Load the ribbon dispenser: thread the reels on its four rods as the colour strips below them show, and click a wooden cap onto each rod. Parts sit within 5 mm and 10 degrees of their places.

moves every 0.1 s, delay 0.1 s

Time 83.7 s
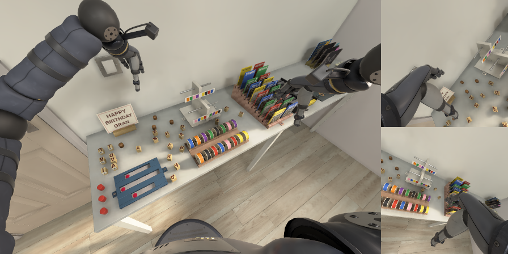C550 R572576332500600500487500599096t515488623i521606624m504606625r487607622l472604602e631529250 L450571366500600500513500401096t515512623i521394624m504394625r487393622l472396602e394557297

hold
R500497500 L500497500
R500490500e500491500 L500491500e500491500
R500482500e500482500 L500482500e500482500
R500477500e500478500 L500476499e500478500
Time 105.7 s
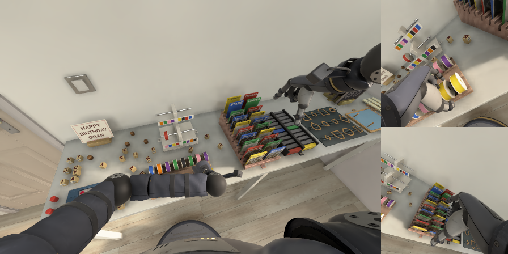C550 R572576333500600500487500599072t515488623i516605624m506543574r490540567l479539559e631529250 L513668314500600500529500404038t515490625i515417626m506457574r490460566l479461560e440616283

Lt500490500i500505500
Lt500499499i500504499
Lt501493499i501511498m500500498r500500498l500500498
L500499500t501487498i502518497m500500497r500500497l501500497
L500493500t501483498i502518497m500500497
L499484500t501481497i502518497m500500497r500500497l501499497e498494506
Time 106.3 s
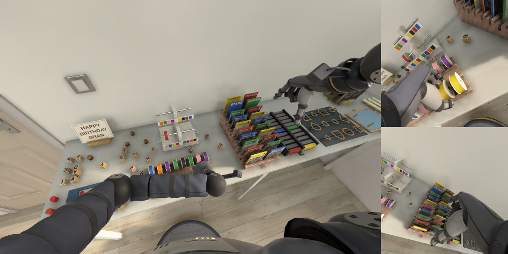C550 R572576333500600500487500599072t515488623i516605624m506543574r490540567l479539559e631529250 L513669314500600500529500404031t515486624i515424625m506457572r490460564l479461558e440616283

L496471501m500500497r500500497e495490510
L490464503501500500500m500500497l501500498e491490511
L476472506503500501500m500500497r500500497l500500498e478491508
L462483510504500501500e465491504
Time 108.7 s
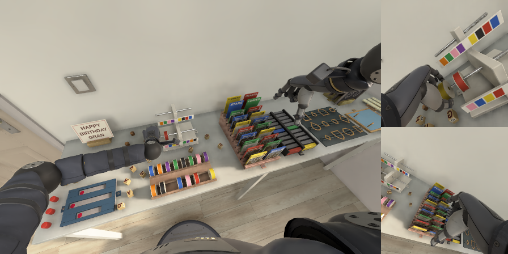C550 R572576333500600500487500599072t515488623i516605624m506543574r490540567l479539559e631529250 L451655361490593535526536411031t515486624i514424625m506455563r490457556l478458550e395596283

L507500502
L509500503
L512500503
L516500504
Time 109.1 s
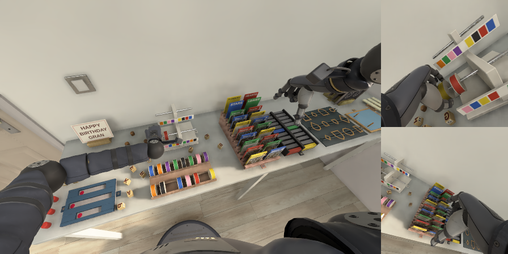C550 R572576333500600500487500599072t515488623i516605624m506543574r490540567l479539559e631529250 L455655362490593535526536411031t515486624i514424625m506455563r490457556l478458550e398596284

L519500505t500486498i502514498
L518500505t500495500i501505500e515501509
L513500504t500501500i500499500
L507499502t500502500i499498500
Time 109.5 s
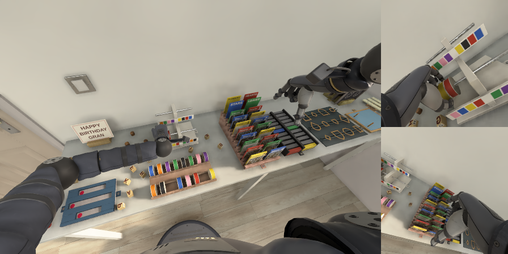C550 R571576333500600500487500599072t515488623i516605624m506543574r490540567l479539559e631529250 L462655364489593535526536411032t515486624i515424626m506455563r490457556l478458550e404598288

L502498500t500503500i499497500
L500494497t500504500i500496500
L500488494i500495500m500501503r500502502l500501502
L501480489i501495500m500502507r500501504l500501503
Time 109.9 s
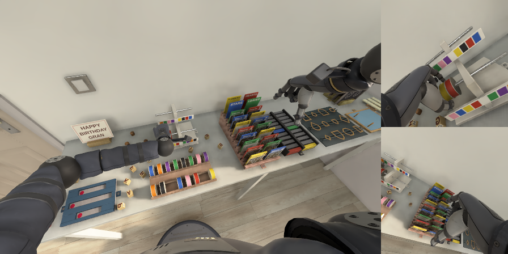C550 R572576333500600500487500599072t515488623i516605624m506543574r490540567l479539559e631529250 L464653364490593535526536411038t515490625i514420626m506455563r490457556l478458550e405598289

L500477484498500499500m500501508r500502507l501502506
L495488475495500498500m500501507r500501506l500500504e484493495
L489502467492500498500m500500505r500500504l500500502e481496489
L485511462490500497500t500499500r500500502l500500502e479500483
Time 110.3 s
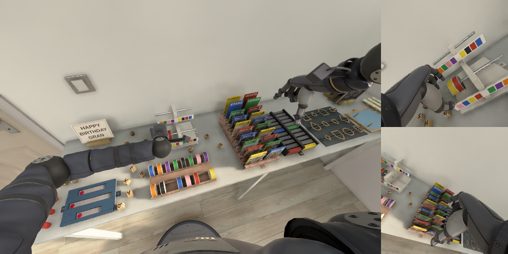C550 R571576333500600500487500599072t515488623i516605624m506543574r490540567l479539559e631529250 L462647355491595530527531409040t515491624i515416626m506457571r490459563l478460556e400595287

L483515460489500497500t500499500r500500502e477501480
L482516458488500497500m500500501e477500479
L483515458488499497500r500500502l500500502e478499479
L485514461489499497500r500501501e480498480
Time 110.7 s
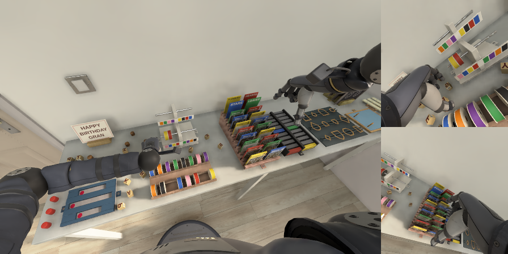C550 R572576333500600500487500599072t515488623i516605624m506543574r490540567l479539559e631529250 L455654336496599514528514405040t515491624i515416626m506457574r490459565l478460558e390595279

L486514465490500497500e482498481
L489510474493500498500l501501501e487497486
L493506484495500499500e492498491
L497503493
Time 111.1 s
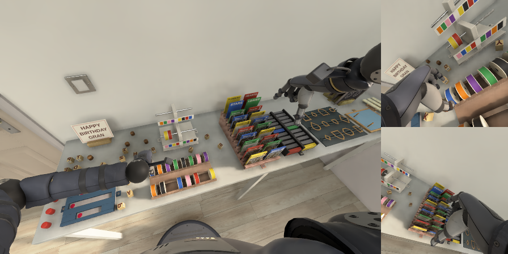C550 R572576333500600500487500599072t515488623i516605624m506543574r490540567l479539559e631529250 L450659322500600502529502404040t515491624i515416626m506457574r490460566l478461559e383594271

hold
hold
hold
L500504500
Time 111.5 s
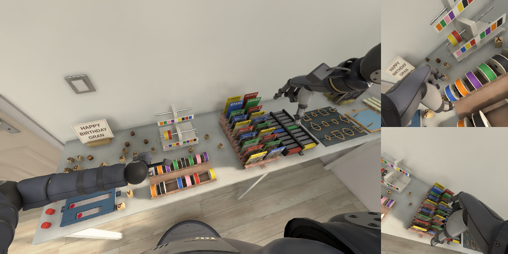C550 R572576333500600500487500599072t515488623i516605624m506543574r490540567l479539559e631529250 L450659321500600500529500404040t515491624i515416626m506457574r490460566l479461560e382594269

L499510500
L499516500
L499519500
L499516500
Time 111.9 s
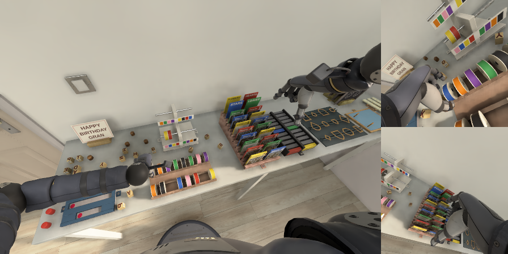C550 R572576333500600500487500599072t515488623i516605624m506543574r490540567l479539559e631529250 L449664321500600500529500404040t515491624i515416626m506457574r490460566l479461560e383596269

L500512499t500497500i500503500
L500506500t500489500i500511500
L500502500t500489500i500511500
Lt500498500i500502500
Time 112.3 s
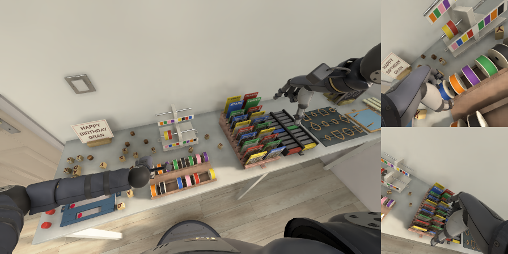C550 R572576333500600500487500599072t515488623i516605624m506543574r490540567l479539559e631529250 L449669321500600500529500404032t515486625i515422626m506457574r490460566l479461560e384598268

Lt501494499i501505499m500500499r500499499l500500499
Lt501488498i502512498m500500497r500500497l500500497
L499499500t501484497i502515497l501500497
L500492500m500500497r500500497
L500483501t501481497i501518497m500500497r500500497l501499497e496491504
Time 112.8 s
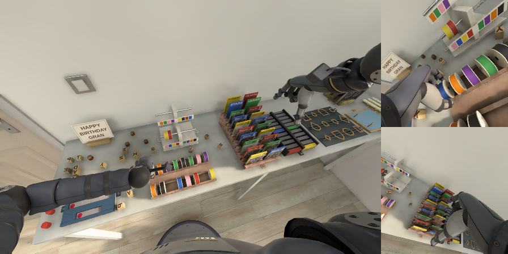C550 R572576333500600500487500599072t515488623i516605624m506543574r490540567l479539559e631529250 L449669321500600500529500404030t515485624i516423625m506457572r490460563l479461557e384598268

L500471505501500500500m500500497e495487507
L501465511503500501500t501482497m500500497r500500497e496487508
L502474525507501502500m500500497r500500497l500500498e503493511
L503487539510501503500e511499515
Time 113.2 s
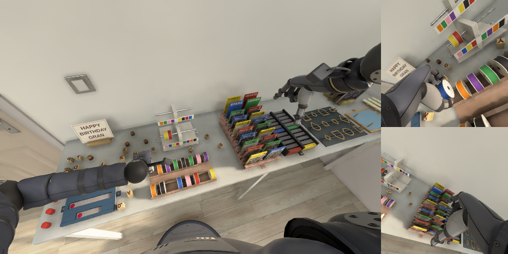C550 R572576333500600500487500599072t515488623i516605624m506543574r490540567l479539559e631529250 L449657323499600502529502404029t515484624i515423625m506457568r490460560l479460554e382594270

L504497548512500504500m500500497r500499498l500500498e516503517
L504501552514500504500e519505517
L504503551514500504500e520506516
L504503547513500503500m500499498r499499499l500499499e520506515
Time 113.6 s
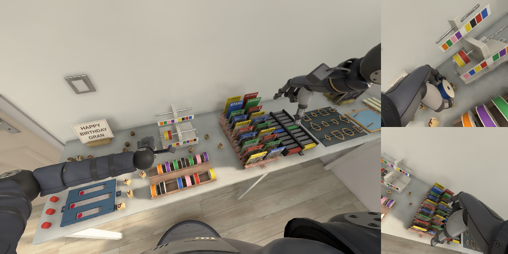C550 R572576333500600500487500599072t515488623i516605624m506543574r490540567l479539559e631529250 L450655344494598520527521406029t515484624i515423625m506457565r491459558l479460552e388594277

L503502535510500502500
L501501522507500502500
L500501510504500501500m500499499r500499499l500499499
hold
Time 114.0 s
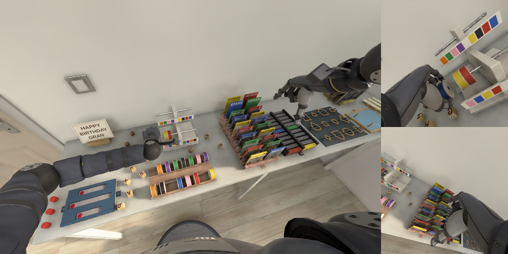C550 R571576332500600500487500599072t515488623i516605624m506543574r490540567l479539559e631529250 L451655360490594534526535410030t515484624i515423625m506456563r490459557l479459552e395596282

L500500500
hold
L501500500
L504500500
L507500501
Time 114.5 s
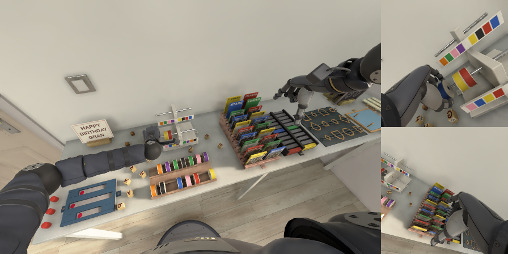C550 R572576333500600500487500599072t515488623i516605624m506543574r490540567l479539559e631529250 L452655361490593535526536411030t515484624i515423625m506455562r490458556l478458551e396597283

L510500502
L512500503
L516500504
L519500505t500486498i502514498r500499500e516502510
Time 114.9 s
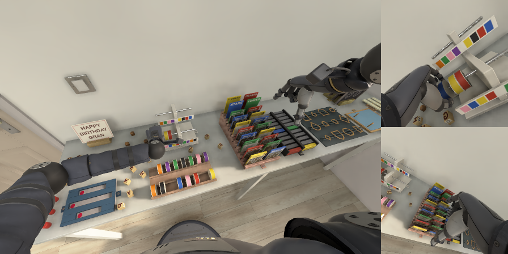C550 R572576333500600500487500599072t515488623i516605624m506543574r490540567l479539559e631529250 L456655362490593535526536411030t515484624i515423625m506455562r490458556l478458551e399598284

L518500505t500495500i501505500e515501510
L514499504t500501500i500499500r500501500e512501507
L508499502t500502500i499498500r500501500
L502498500t500503500i499497500
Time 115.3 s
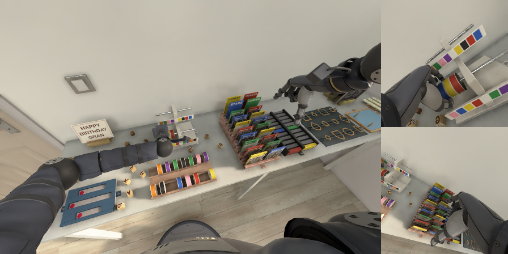C550 R571576332500600500487500599072t515488623i516605624m506543574r490540567l479539559e631529250 L463655364490593535526536411032t515485624i515422626m506455562r490457556l478458551e405599288

L500493497t500504500i500496500
L502485494m500501503r500501502l500501502
L507475489499500500500t500503500i500496500m500502507r500501504l500501503
L514469484497500499500i500498500m500501509l501502506
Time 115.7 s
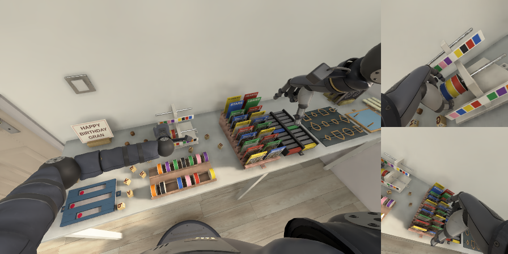C550 R572576333500600500487500599072t515488623i516605624m506543574r490540567l479539559e631529250 L465652363490593535526537411038t515489624i514418626m506455563r490459557l478459551e405598288

L527476480494500498500m500501507r500501506l500501504e511495510
L539489479491500498500m500500505e524500513
L544502478490500498500m500500503r500500504l500500502e533507511
L546510477490500497500r500500502e536511507
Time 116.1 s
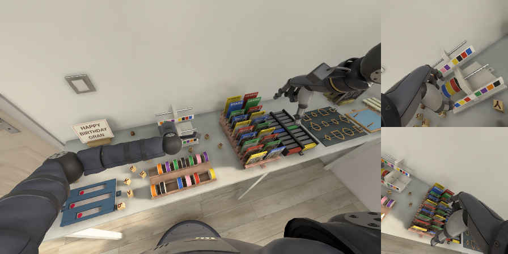C550 R572576333500600500487500599072t515488623i516605624m506543574r490540567l479539559e631529250 L476642355492596527527528408039t515491624i514416626m506457572r490460563l478460556e410596292

L545516477489500497500r500500502e537513503
L542520478489500497500l500500502e537513500
L538524480490499497500m500500501e534513498
L534526483491499497500
